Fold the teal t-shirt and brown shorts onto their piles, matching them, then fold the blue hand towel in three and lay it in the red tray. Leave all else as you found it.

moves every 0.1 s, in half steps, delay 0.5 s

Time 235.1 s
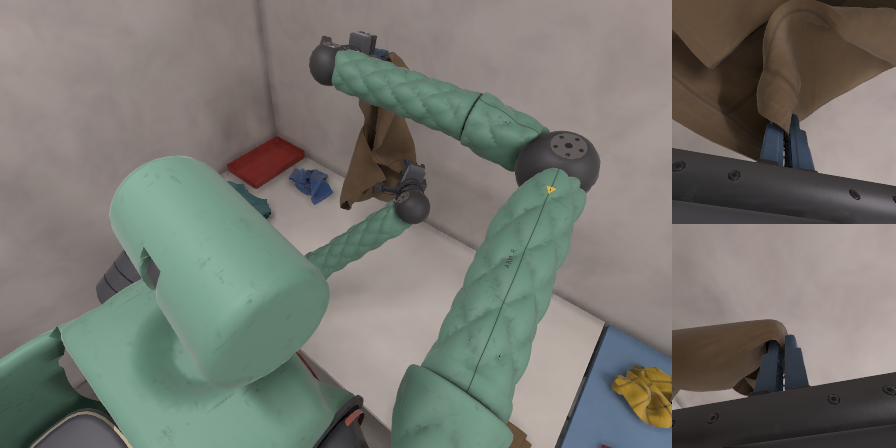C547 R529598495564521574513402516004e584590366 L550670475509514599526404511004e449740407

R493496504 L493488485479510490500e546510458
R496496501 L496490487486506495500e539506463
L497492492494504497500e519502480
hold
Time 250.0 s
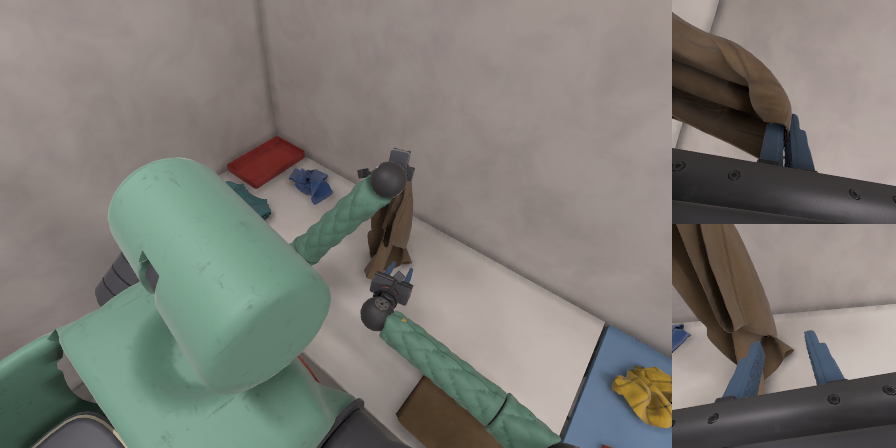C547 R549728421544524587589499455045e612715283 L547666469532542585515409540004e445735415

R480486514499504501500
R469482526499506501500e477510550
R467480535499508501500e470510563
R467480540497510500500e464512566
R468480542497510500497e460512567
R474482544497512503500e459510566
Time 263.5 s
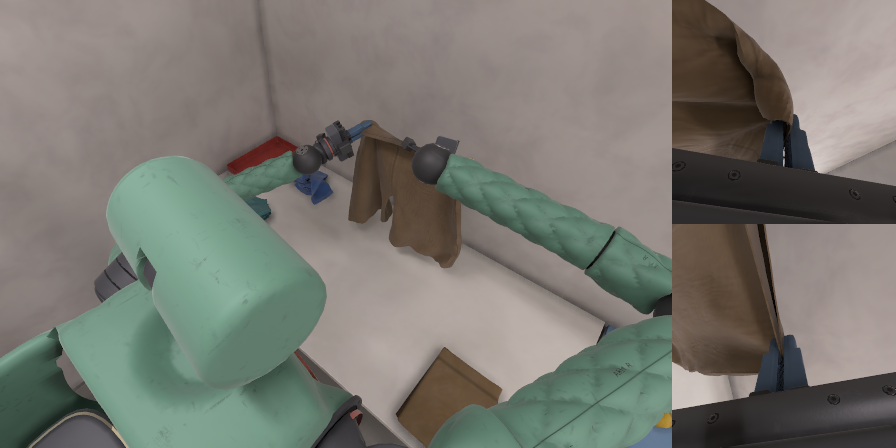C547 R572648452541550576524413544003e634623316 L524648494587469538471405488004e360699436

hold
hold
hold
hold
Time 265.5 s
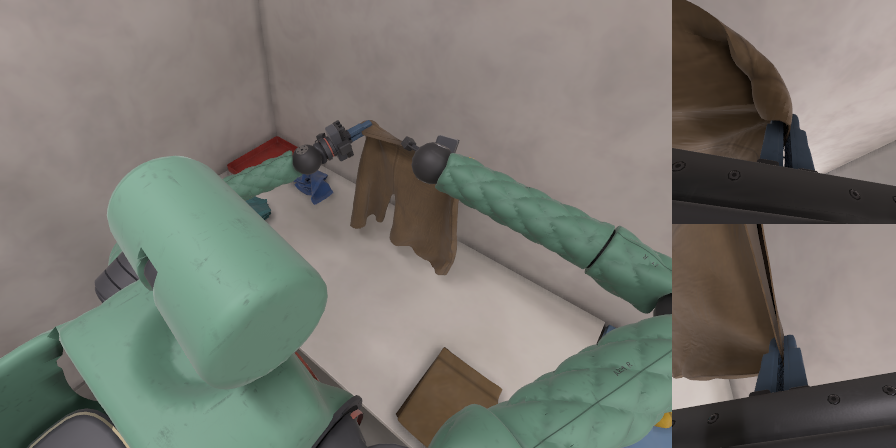C547 R572648452542550576524414544003e634623316 L524648494587469538471405487004e360699436

hold
hold
hold
hold
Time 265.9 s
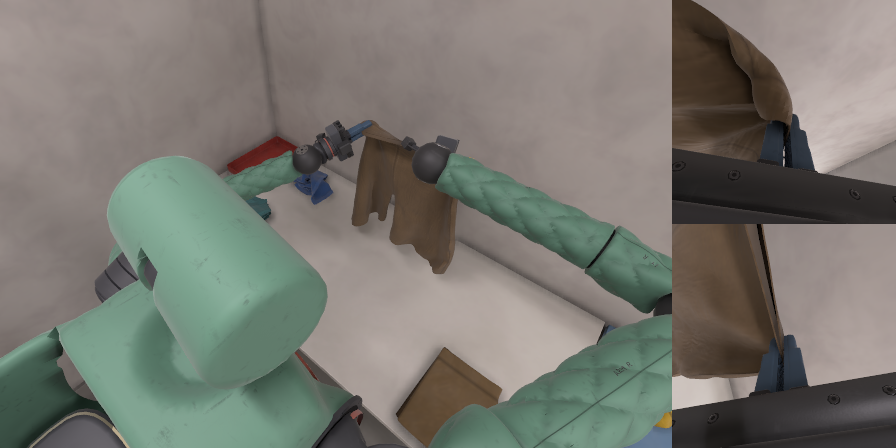C547 R572648452542550576524414544003e634623316 L524648494587469538471405487004e360699436

hold
hold
hold
hold
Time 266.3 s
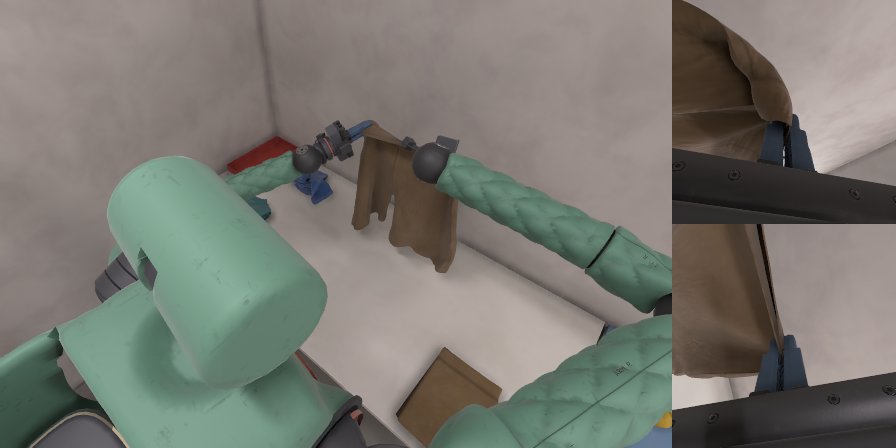C547 R572648452542550576524414544003e634623316 L524648494587469538471405487004e360699436

hold
hold
hold
hold
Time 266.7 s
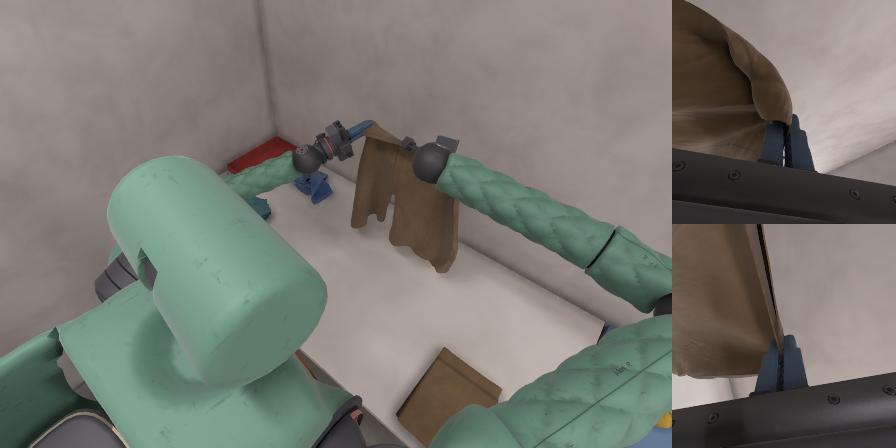C547 R572648452542550576524414544003e634623316 L524648494587469538471405487004e360699436

hold
hold
hold
hold
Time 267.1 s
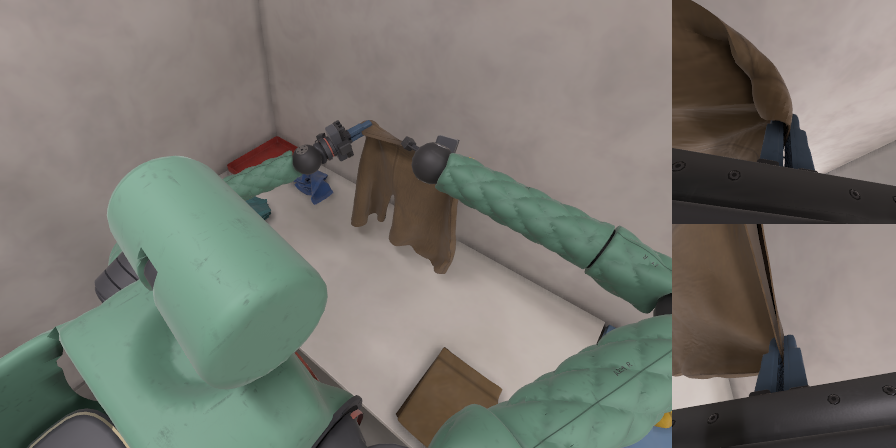C547 R572648452542550576524414544003e634623316 L524648494587469538471405487004e360699436

hold
hold
hold
hold
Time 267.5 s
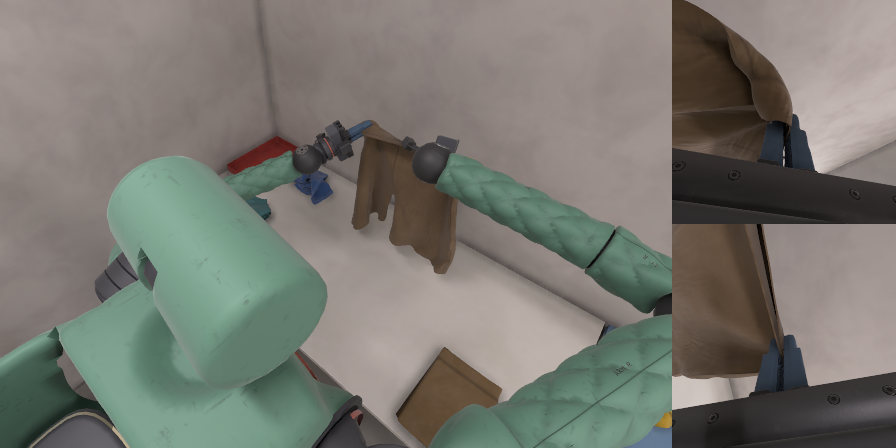C547 R572648452542550576524414544003e634623316 L524648494587469538471405487004e360699436

hold
hold
hold
hold
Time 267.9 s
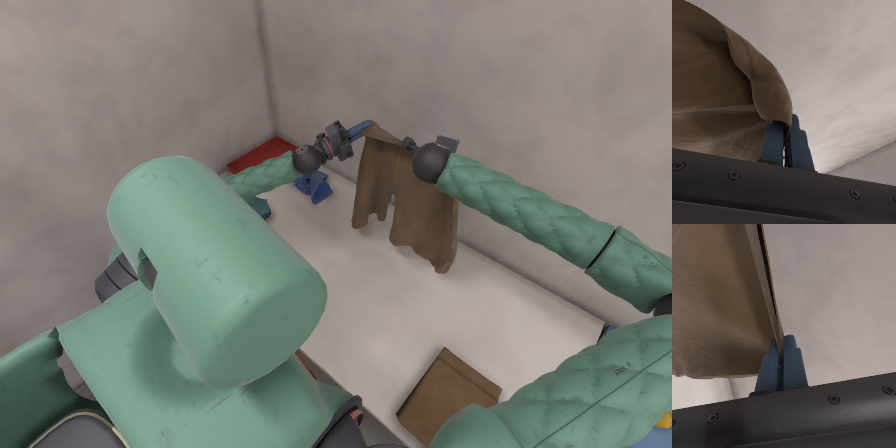C547 R572648452542550576524414544003e634623316 L524648494587469538471405487004e360699436

hold
hold
hold
hold
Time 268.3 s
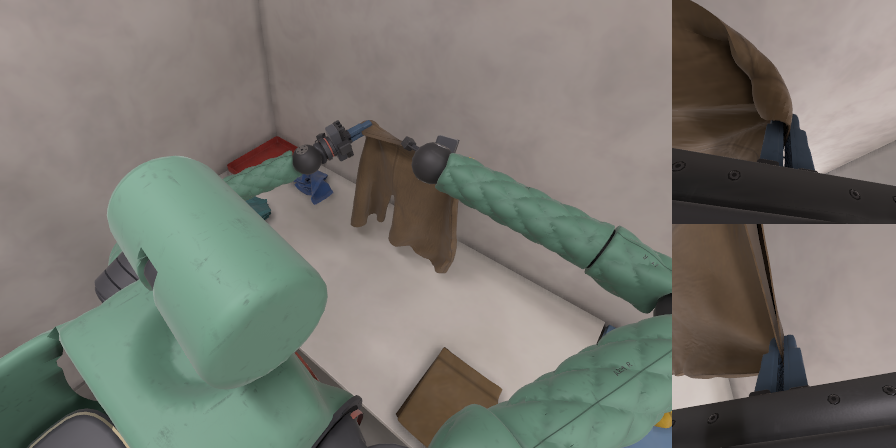C547 R572648452542550576524414544003e634623316 L524648494587469538471405487004e360699436

hold
hold
hold
hold
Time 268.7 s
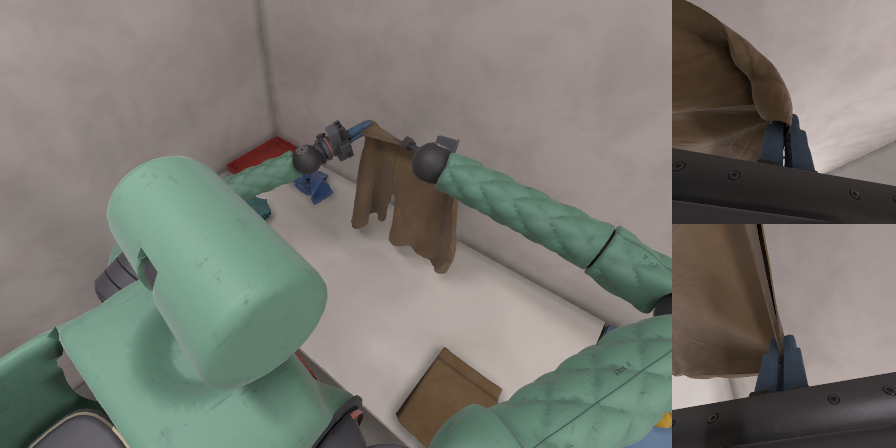C547 R572648452542550576524414544003e634623316 L524648494587469538471405487004e360699436

hold
hold
hold
hold
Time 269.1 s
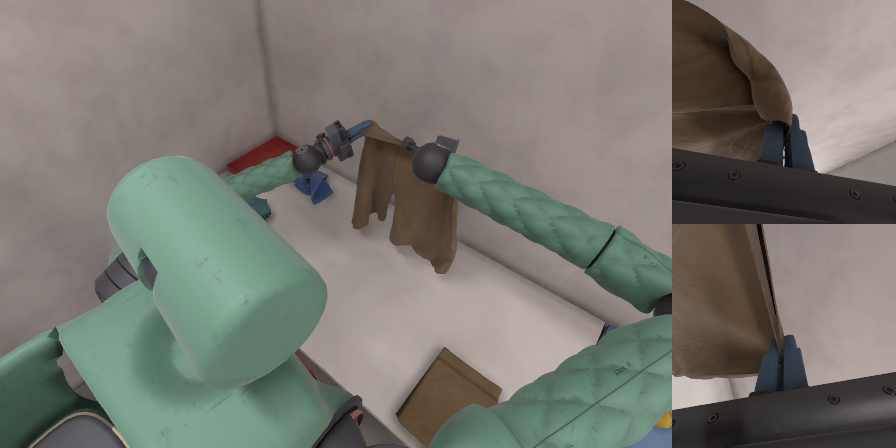C547 R572648452542550576524414544003e634623316 L524648494587469538471405487004e360699436

L507496490504514501500
L515496484507524501500
L511496488506518500500
L504496493503506500500
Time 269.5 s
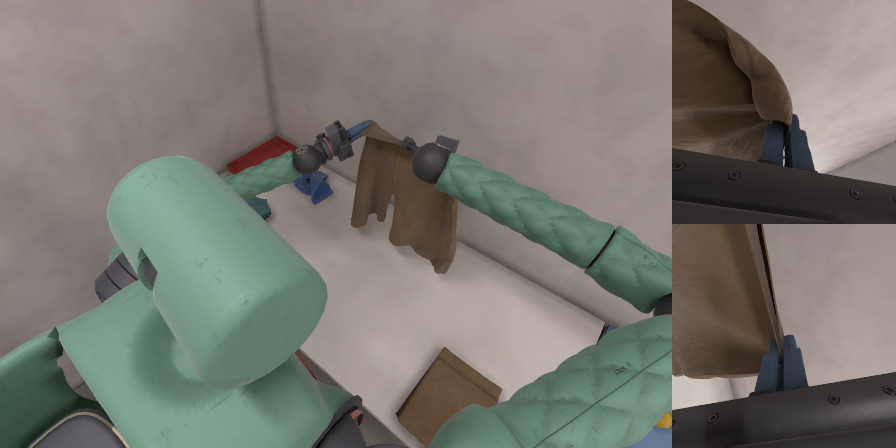C547 R572648452542550576524414544003e634623316 L524648494587469538471405487004e360699436

hold
L500496494
hold
hold
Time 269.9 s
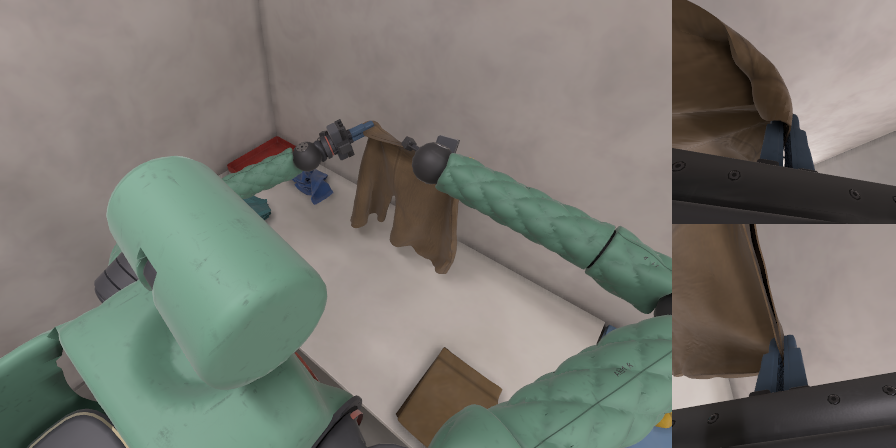C547 R573648452542550576524413544003e634623316 L526648492591469527471405488004e360699436

hold
hold
hold
hold
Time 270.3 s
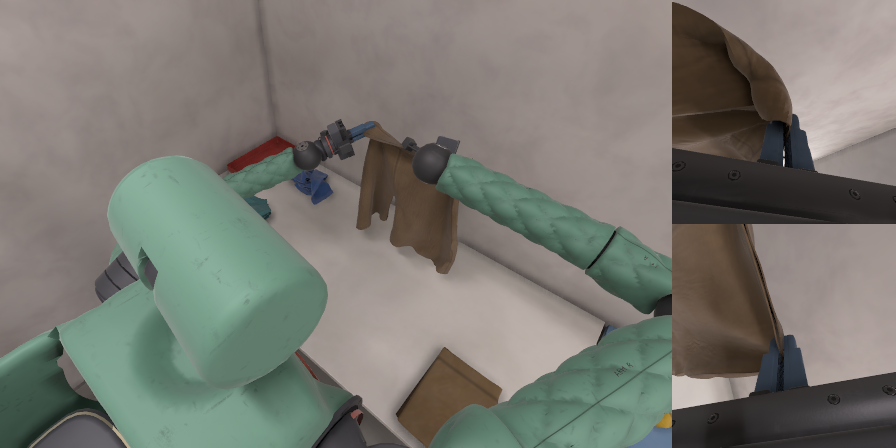C547 R573648452542550576524413544003e634623316 L526648492591469526471405488004e361699436

hold
hold
hold
hold
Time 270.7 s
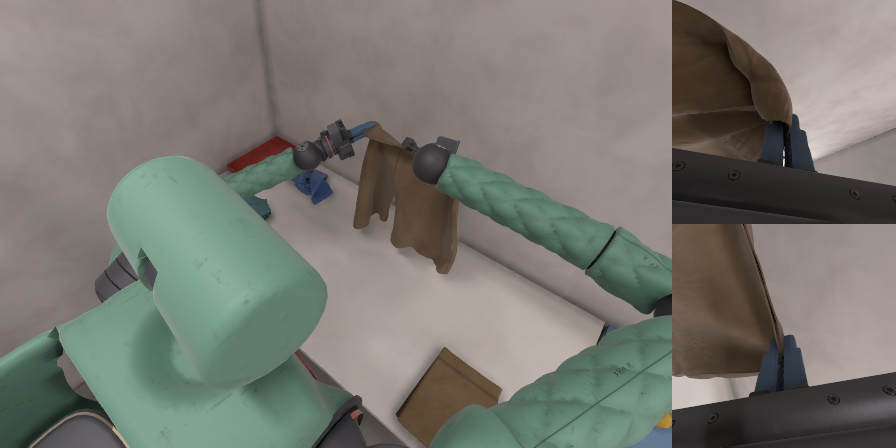C547 R573648452542550576524413544003e634623316 L526648492591469526471405488004e361700436

hold
hold
hold
hold
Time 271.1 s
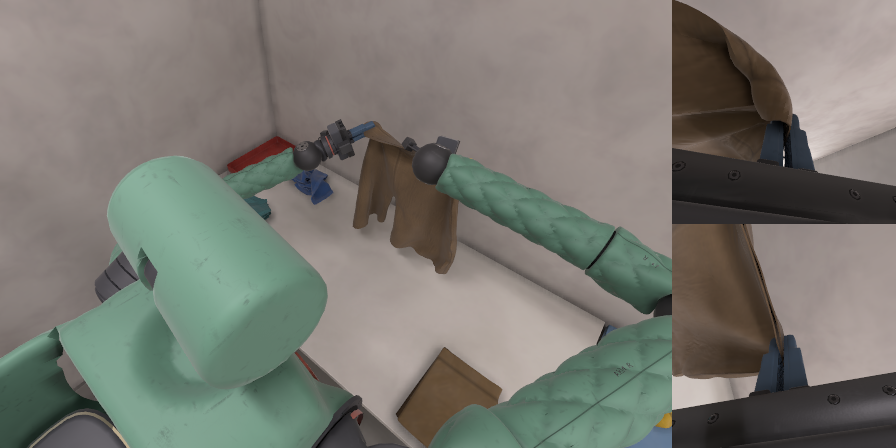C547 R573648452542550576524413544003e634623316 L526648492591469526471405488004e361700436

hold
hold
hold
hold
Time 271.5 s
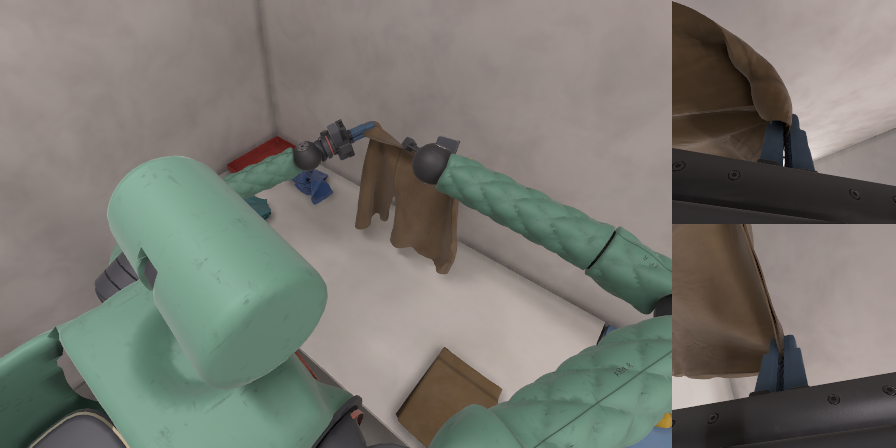C547 R573648452542550576524413544003e634623316 L526648492591469526471405488004e361700436

hold
hold
hold
hold
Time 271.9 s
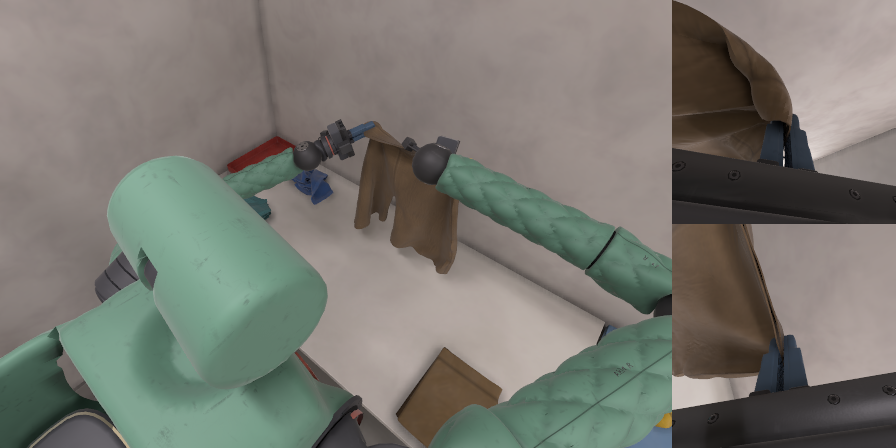C547 R573648452542550576524413544003e634623316 L526648492591469526471405488004e361700436

hold
hold
hold
hold
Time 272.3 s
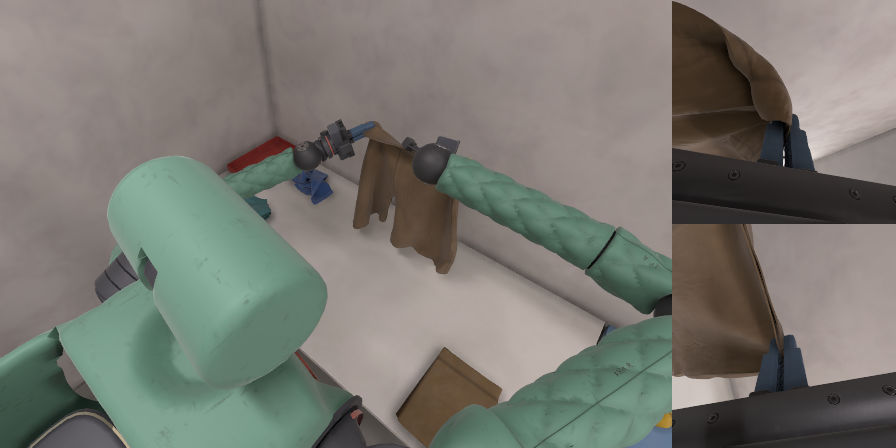C547 R573648452542550576524413544003e634623316 L526648492591469526471405488004e361700436

hold
hold
hold
hold
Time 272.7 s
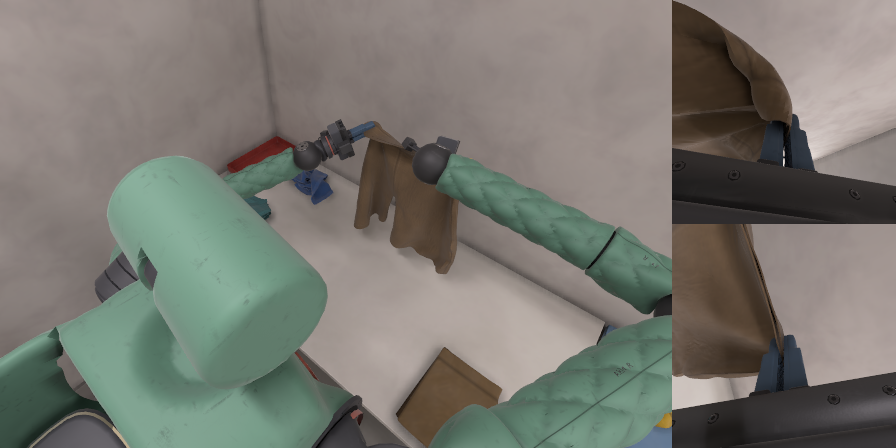C547 R573648452542550576524413544003e634623316 L526648492591469526471405488004e361700436

L500496494
hold
L500496494500502500500
L500496494
L500496494
L500498494501502501500
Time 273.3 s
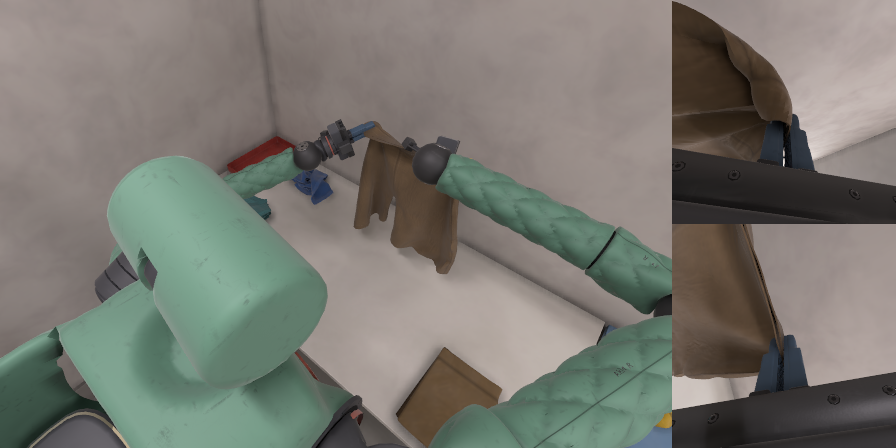C547 R573648452542550576524413544003e634623316 L526648492591469526471405488004e361700436

L501498493
Le514506503
L501498496e516510501
L501500496501500501500e514510503
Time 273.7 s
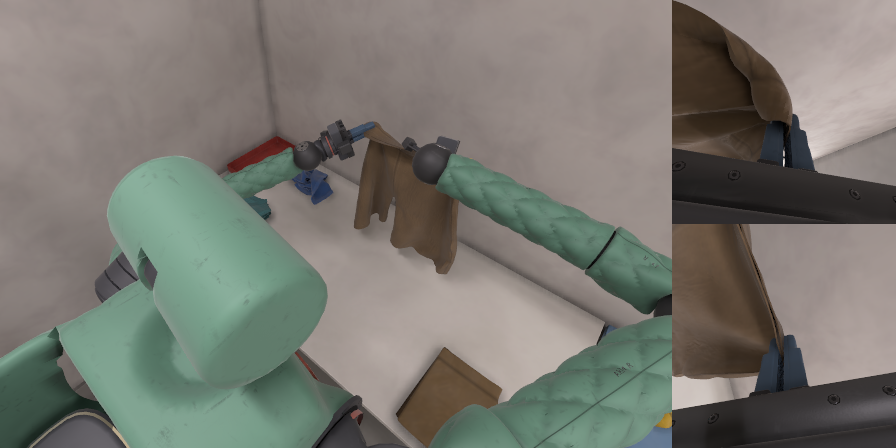C547 R573648452542550576524413544003e634623316 L526649492592469525471405488004e361699436

L501500496500502503500e514508503
L501498496e516510501
L503498494500500503500e518518498
L503500491500500503500e521520498
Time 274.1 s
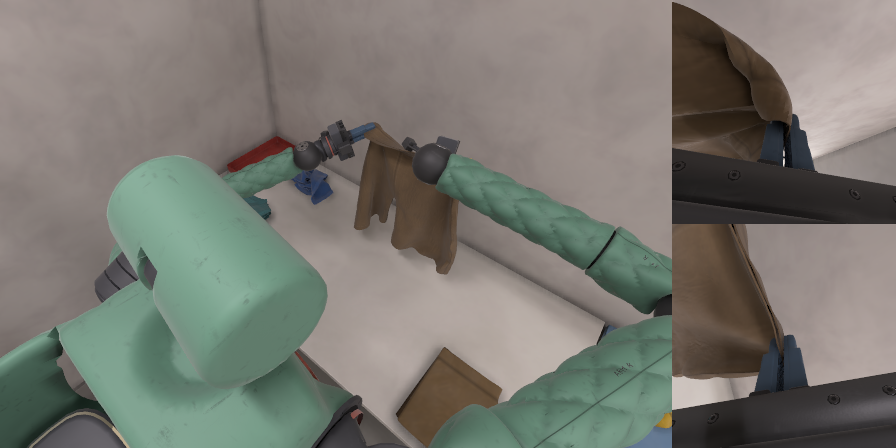C547 R573648452542550576524413544003e634623316 L526649491592469524472405488004e360698437

L503500494499500504500e520516500
L501500499497498503500
L503500500499496501500e523526497
L503498497499496501500e517512503
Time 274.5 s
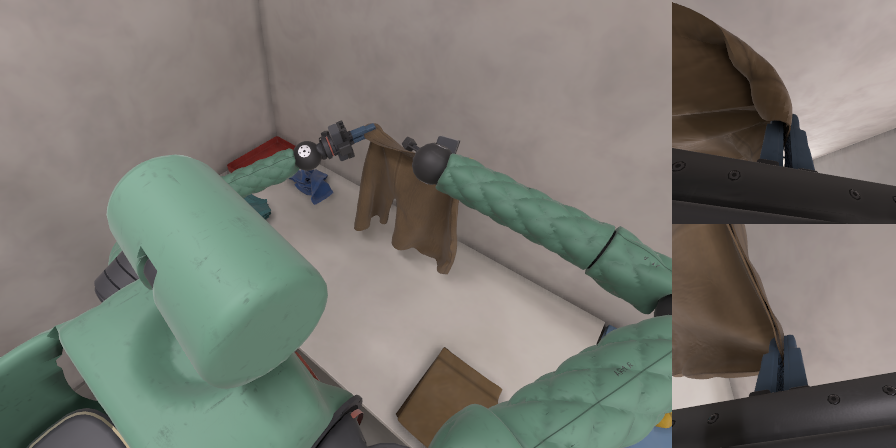C547 R573648452542550576524413544003e634623316 L527650491593471524473404488004e360698437

L504498496499498501500e509490511
L501498499500498503500e502478516
L500498500499496501500e500478517
L499498499e502482516
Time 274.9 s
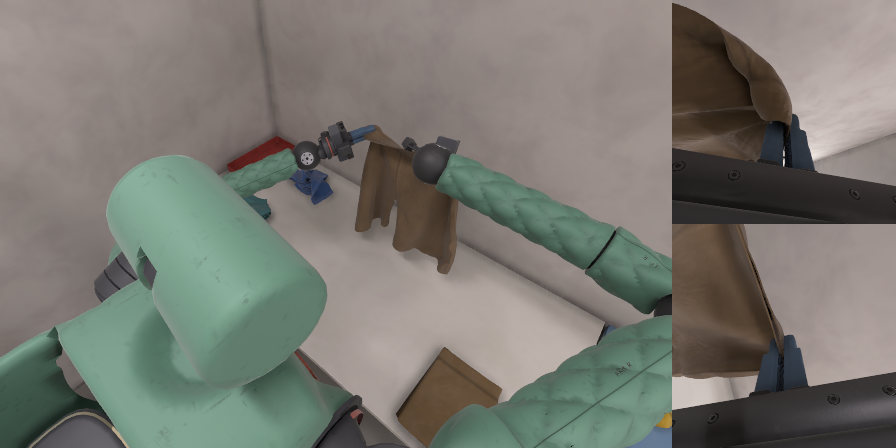C547 R573648452542550576524413544003e634623316 L526652492593473524476404489004e360698437

L497496500500498500500e504486513
L499496501499496501500e506488511
L499496501
L499498501500498500500
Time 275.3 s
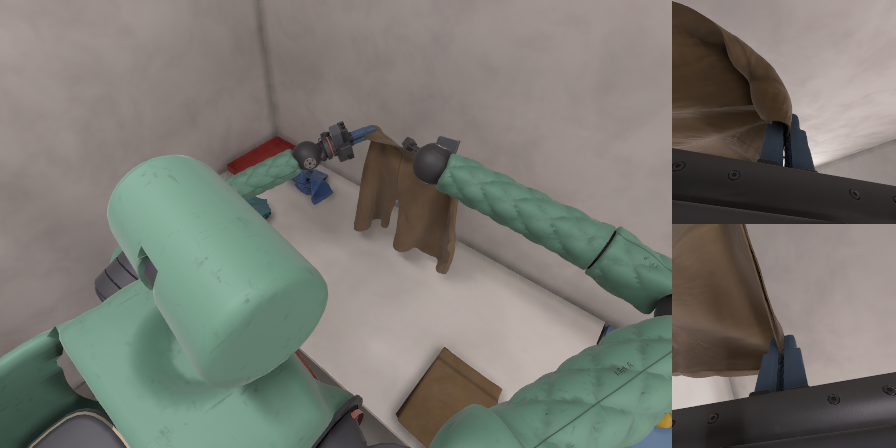C547 R573648452542550576524413544003e634623316 L527652493593475527477403489004e362702435

L499498501500498500500e507496507
L499496501500498500500e506494508
L497494500500498500500e504492510
L497496500e506494508
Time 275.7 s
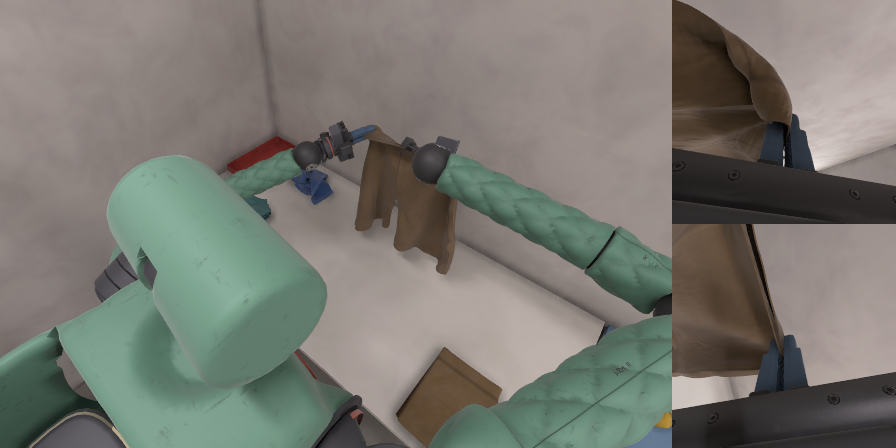C547 R573648452542550576524413544003e634623316 L527652494592476530478403490004e362701436

L497496500500498497500e506494508
Le504494507
L497498497500500500500e506496506
Le506498506
